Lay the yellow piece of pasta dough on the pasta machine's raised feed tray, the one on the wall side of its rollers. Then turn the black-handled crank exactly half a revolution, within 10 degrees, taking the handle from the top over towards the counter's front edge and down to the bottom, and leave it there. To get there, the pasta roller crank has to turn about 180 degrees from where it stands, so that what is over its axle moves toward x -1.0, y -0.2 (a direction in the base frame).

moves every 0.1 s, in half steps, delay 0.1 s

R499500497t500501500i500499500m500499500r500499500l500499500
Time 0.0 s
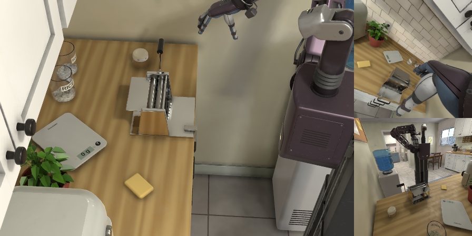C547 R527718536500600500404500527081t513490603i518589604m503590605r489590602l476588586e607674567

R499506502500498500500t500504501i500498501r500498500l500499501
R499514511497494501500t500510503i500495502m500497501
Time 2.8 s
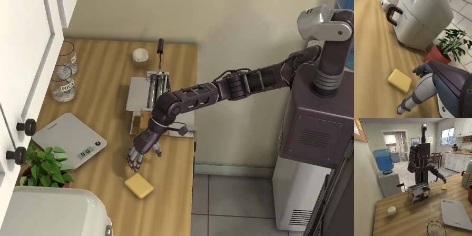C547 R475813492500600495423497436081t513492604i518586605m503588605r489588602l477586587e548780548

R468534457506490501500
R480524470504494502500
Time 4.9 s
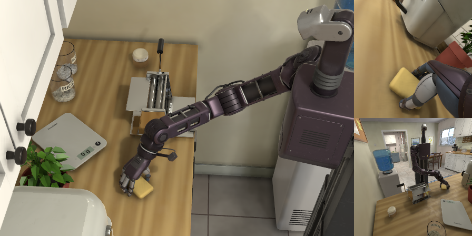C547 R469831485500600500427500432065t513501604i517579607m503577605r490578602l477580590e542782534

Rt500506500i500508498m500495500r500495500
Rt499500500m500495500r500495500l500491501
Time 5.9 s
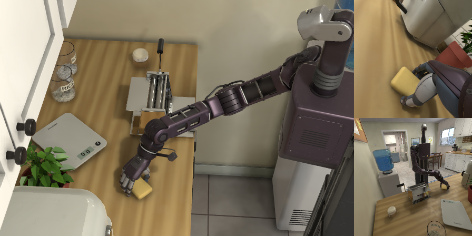C547 R469831485500600500427500432060t513507604i517583605m503575605r490575602l476576591e542782534

hold
R502498496
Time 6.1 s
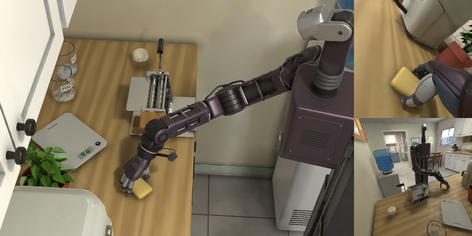C547 R469831485500600500427500432060t513507604i517583605m503574605r490575602l477575592e542782534

R503498495
hold
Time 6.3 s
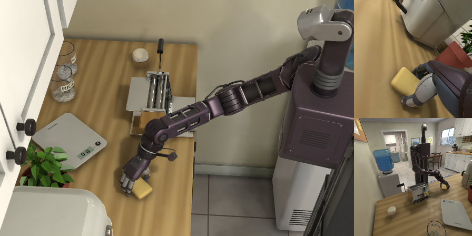C547 R469831485500600500427500432060t513507604i517583605m503574605r490575602l478574592e542782534

hold
R501496498
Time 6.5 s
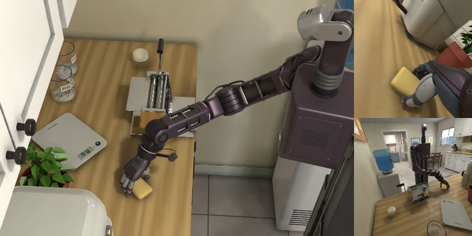C547 R469831484500600500427500432060t513507604i517583605m503574605r490575602l478574592e542783533

R502486501
R499472506500502500500
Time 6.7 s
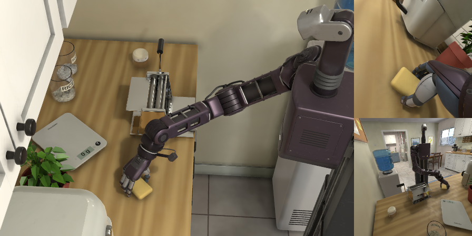C547 R469830484500600500427500432060t513507604i517583605m503574605r490575602l478574592e542783533

R495456520500508500500
R490444538497514501500
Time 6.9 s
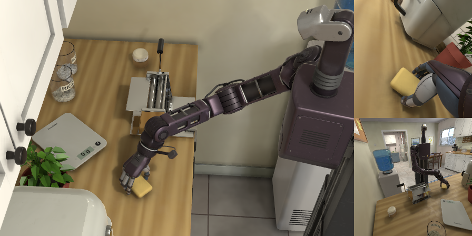C547 R468827485500600500426500432060t513507604i517583605m503574605r490575602l478574592e542782534

R485430555499518502500
R485422566500522500500
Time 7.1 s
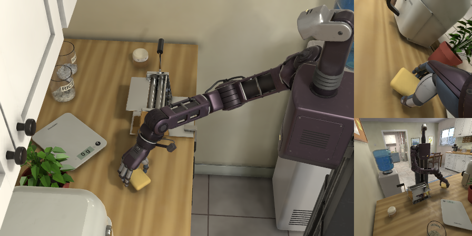C547 R467821490500600499423499437059t513507604i517583605m503574605r490575602l478574592e542781537

R485420573500524500500
R485422575502524501500
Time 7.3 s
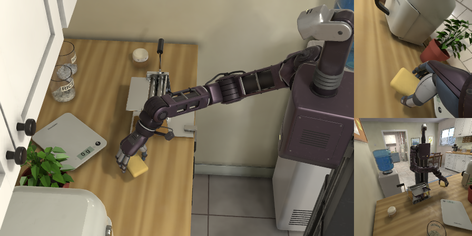C547 R465813497500600500418499443059t513507604i517583605m503574605r490575602l478574592e542778542

R485426578501524503500
R484428580499524502500
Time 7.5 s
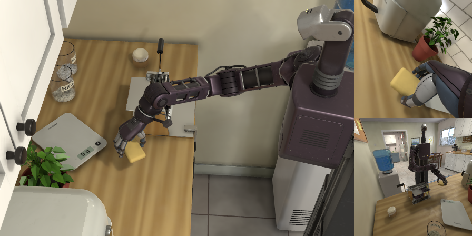C547 R464805505499600500413499450059t513507604i517583605m503574605r490575602l478574592e542775546

R487434583499524502500e502454553
R489438589499524502500e506452555
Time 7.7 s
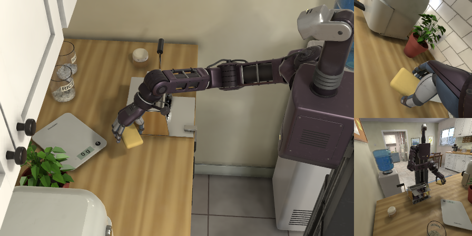C547 R462798514498600499409498458059t513507604i517583605m503574605r490575602l478574592e542772550

R494448596499526502500e516454557
R501460599499528502500e523458556
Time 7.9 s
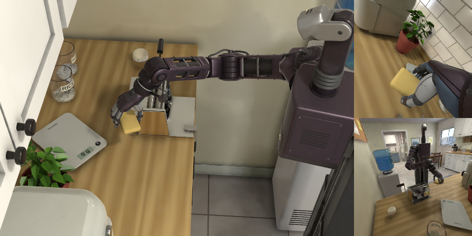C547 R461792523497600499406497466059t513507604i517583605m503574605r490575602l478574592e543767556

R510474604500530500500
R518488603501530498500
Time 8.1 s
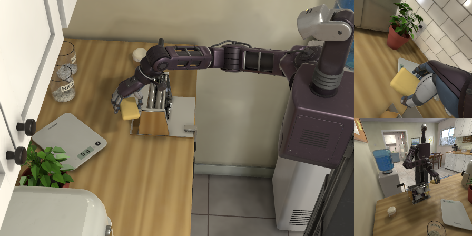C547 R461789534497600499403497476059t513507604i517583605m503574605r490575602l478574592e545763562

R520504602502530496500
R522516598502528496500
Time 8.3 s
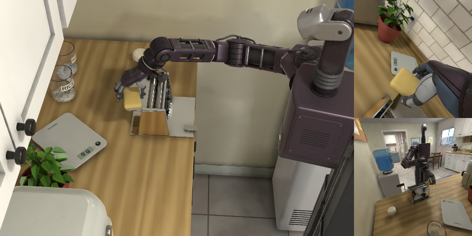C547 R463788545498600499401497487059t513507604i517583605m503574605r490575602l478574592e548761566

R519526586502524496500
R514530570502522496500
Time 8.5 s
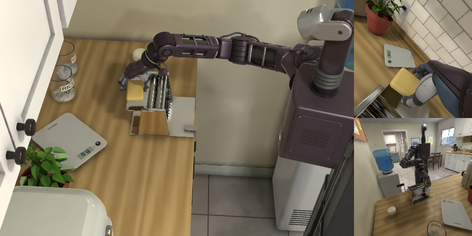C547 R465790555499600500400499496059t513507604i517583605m503574605r490575602l478574592e552761569

R508528547501516498500
R503522524500510500500
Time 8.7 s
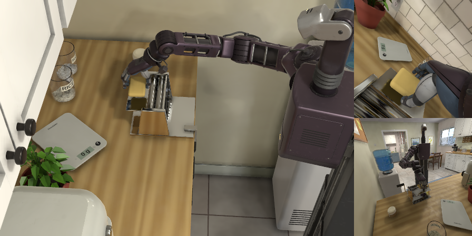C547 R466794562500600500400500504059t513507604i517583605m503574605r490575602l478574592e554761571

R503512508
hold
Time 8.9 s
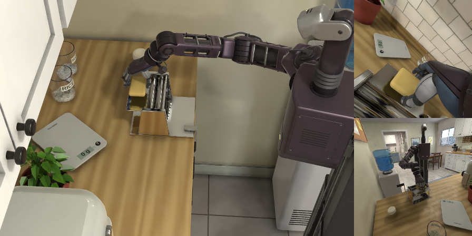C547 R466796564500600500400500506059t513507604i517583605m503574605r490575602l478574592e555762571

hold
hold
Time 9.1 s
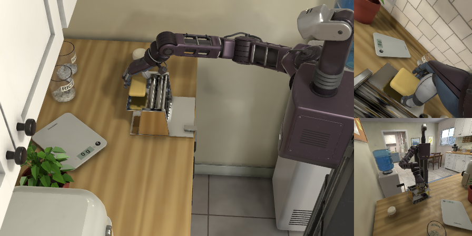C547 R466796564500600500400500506059t513507604i517583605m503574605r490575602l478574592e555762571

R502508496
R502518496
R502524496
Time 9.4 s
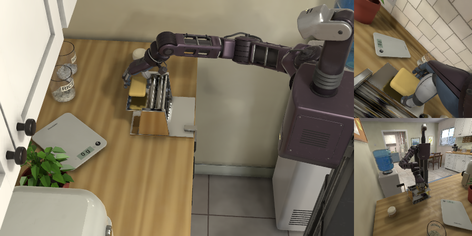C547 R466797564500600500400500506059t513507604i517583605m503574605r490575602l478574592e556762571

R502524496
R502520496
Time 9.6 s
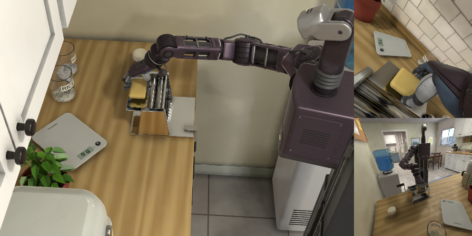C547 R466799564500600500400500506059t513507604i517583605m503574605r490575602l478574592e556763571

R502514496i500499500
Rt500501500i500499500m500499500l500501500
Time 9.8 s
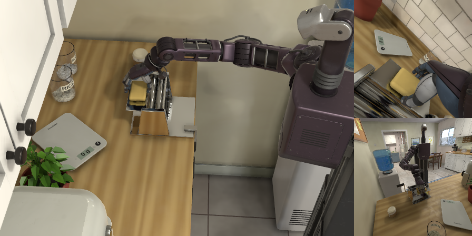C547 R466802564500600500400500506059t513507604i517583605m503574605r490575602l478574592e556764570

Rt500499500i500502500m500501500r500501500
R503498499t500497500i500504500m500503500r500504500l500503499
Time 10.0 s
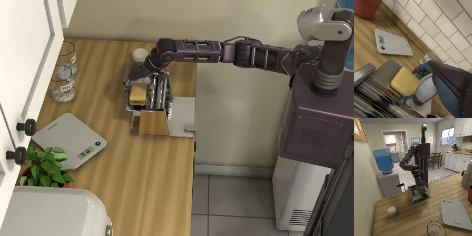C547 R466803564500600500400500506059t513507604i517582605m503574605r490575602l478574592e556765570

Rt500495500i500506499m500505500r500506500l500505498
Rt500491500i500502500m500507500r500506500l500506498
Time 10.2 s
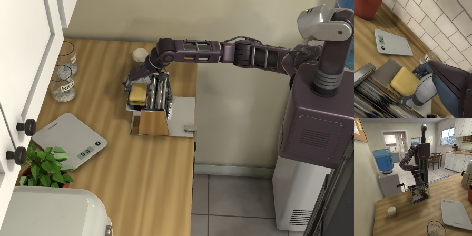C547 R466803564500600500400500506063t513506604i517585605m503575605r490576602l477575592e556765570

Ri500497500m500505500l499505498
Ri500494501
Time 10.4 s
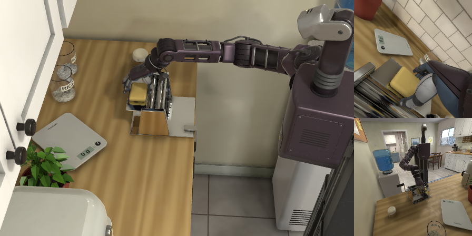C547 R466803564500600500400500506070t512501604i517588605m503579605r490581602l478578590e556765570

Rt500499500
hold
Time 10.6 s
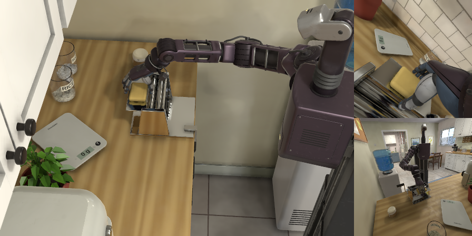C547 R466803564500600500400500506073t512497604i517583605m503582605r489582602l477582589e556765570

Ri500499500
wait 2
R501484498
R503466499t500507500i500495500m500494500r500494500l500495502
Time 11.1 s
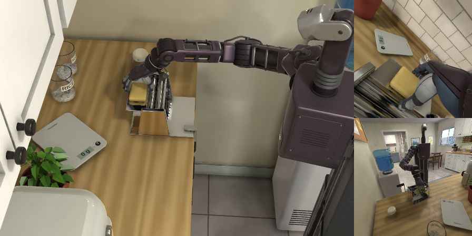C547 R466803564500600500400500506072t512497604i517581606m503582605r489582602l477582589e556765570

R506440505501500503500t500513500i500489500m500488500r500488500l500490503
R512420515502500505500t500512500i500489500m500488500r500488500l500490502
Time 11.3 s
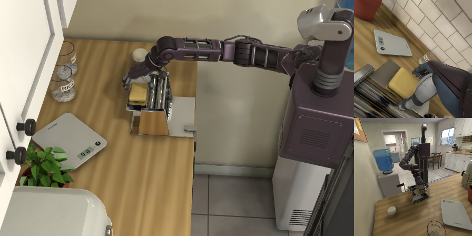C547 R466800565500600500400500506070t512498604i517580606m503581605r490581602l477581590e556764571

R521406533501500507500t500512500i500490500m500488500r500488500l500493501
R531404549500500509500t500501500i500501500m500499500r500495500l500496500
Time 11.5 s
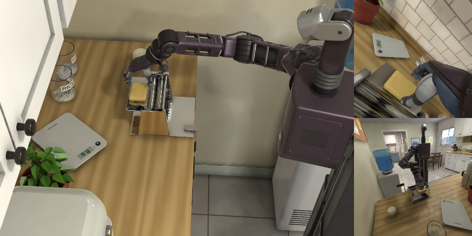C547 R467792566498600500400498506052t513507604i517572606m503572605r490572602l477573592e557761573

R541414565502500510500t500504500i500499500m500499500r500495500l500495500e546458541
R546428577501500512500i500495500m500496500r500497500e554460540
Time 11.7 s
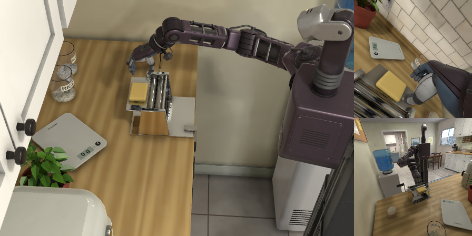C547 R470783571495600500400495506044t513512605i517569606m503567605r490566602l477570592e560757576

R550448588501500512500t500504500i500496500l500497500
R552470596499500511500t500503500i500495500
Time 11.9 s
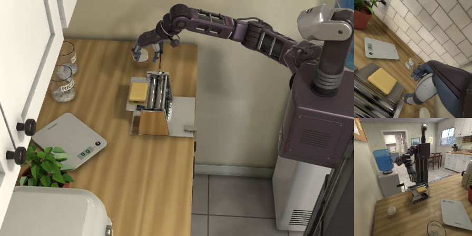C547 R474775579491600501401491506042t513513605i517568606m503567605r490564602l477566592e565753580

R549502599500500509500t500504500m500499500
R543530593502500510500t500505499i500497499
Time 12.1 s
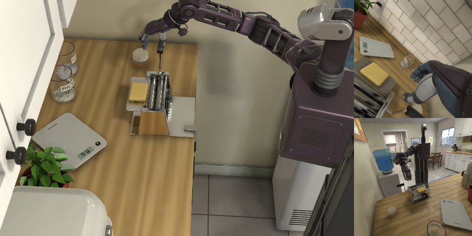C547 R480771589487599501401487506037t513515605i517565606m503563605r490564602l477565592e572751584

R527552567t500501500i500499500m500499500
R512562542t500499500
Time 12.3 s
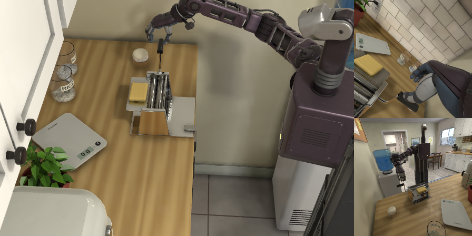C547 R484774599484599501401484506034t513517604i517563605m503563605r490563602l477565592e577751585

R501554516
R497536505
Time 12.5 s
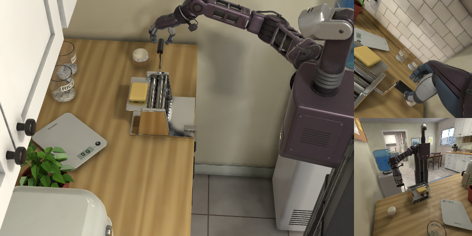C547 R485780604483598501402483506033t512517604i517563606m503563605r490563602l477565592e578752585

R497516496
hold
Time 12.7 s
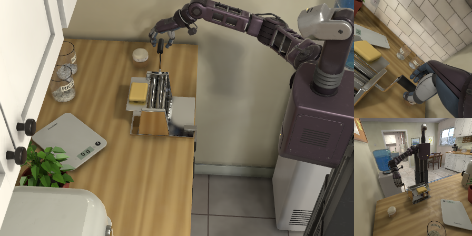C547 R485785605483599501402483506034t512517604i517563606m503562605r490563602l477565592e578754584

R502500496
hold
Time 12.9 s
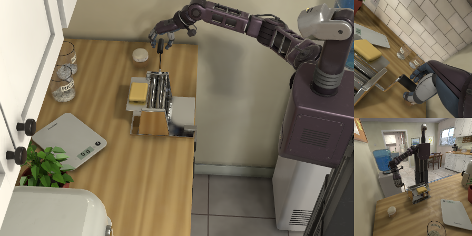C547 R485785605483599501402483506034t512517604i517563606m503562605r490563602l477565592e578754584

hold
R509498496
R516498495
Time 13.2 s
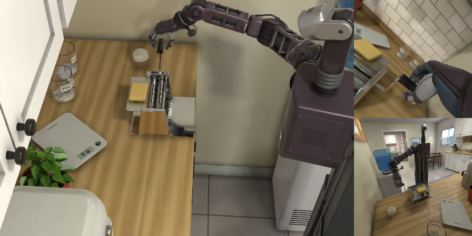C547 R485785605483599501402483506034t512517604i517563606m503562605r490563602l477565592e578754584

R523498494
R530496495498500499500
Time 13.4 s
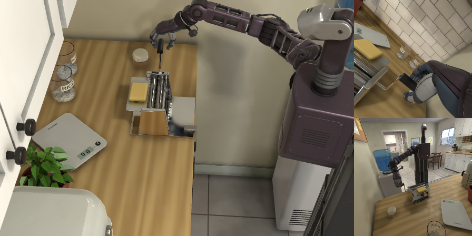C547 R486786605483599501402483506034t512517604i517563606m503562605r490563602l477565592e580754585

R541496494499500497500
R550500494500500496500i500499499
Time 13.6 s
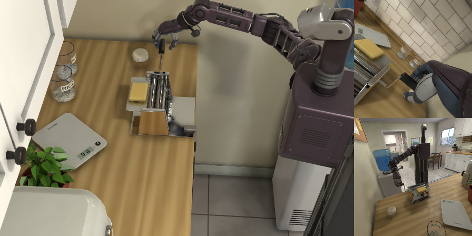C547 R489785605483599501402483506035t512517604i517563606m503563606r490563602l477565592e583753585

R557508493500500496500
R562516493500500496500i500497499
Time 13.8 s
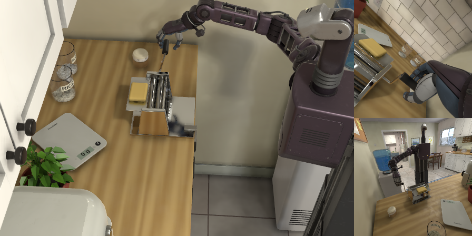C547 R493785604484599501401484506036t512517604i517565606m503565606r489564603l477565592e587752586

R562526493500500496500i501496500m501496499r500498499
R560534492498500495500i501495500
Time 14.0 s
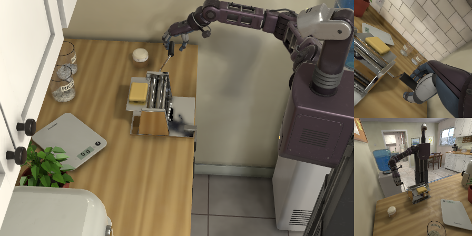C547 R499787604486599501401486506037t512517604i517565605m503566606r489564603l477565592e593750587

R553542493498500495500m501495498
R546550494500500496500i500494499m500494498
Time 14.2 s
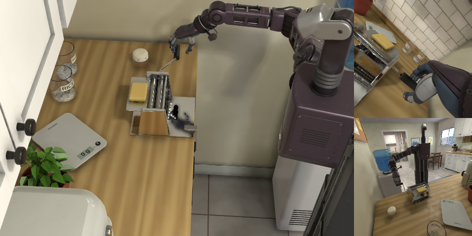C547 R505790604487599501401487506037t512516604i518566606m504566606r490563602l477565592e598747588

R537556494500500496500i499493499m500493498
R530562495i499493499m500492498r500500501
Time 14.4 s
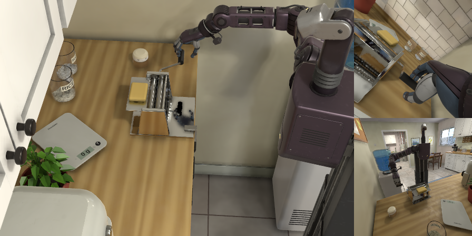C547 R509795604488599501401488506037t512516604i518565606m504566605r490563602l477565592e602745588

R521566495i500494499
R511570496i500495499m500496500
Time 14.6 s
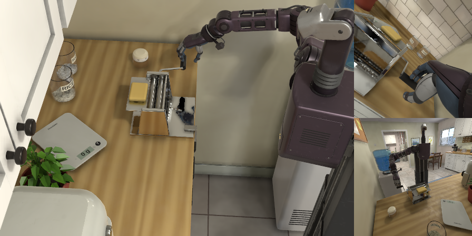C547 R512801603489599501401489506034t512516604i518563605m504563604r490563602l477565592e603746588

R498572499m500502501e484538492
R487568500i500500501r500501500
